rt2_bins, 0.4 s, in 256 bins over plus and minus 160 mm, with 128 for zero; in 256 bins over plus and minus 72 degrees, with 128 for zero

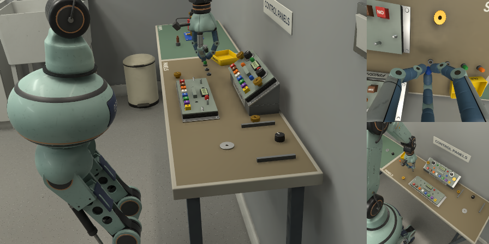R 392 117 76, 1 0 -100, 37 93 0, 9, tips 0 -11 146, 12 7 146, -11 6 147. Base. Camera 231 -1361 542, 4 90 -43, 99 -8 -7

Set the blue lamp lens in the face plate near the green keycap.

0 107 38 131 128 128 122 255 128 129 128 127 126 127 129 128 128 128 128 128
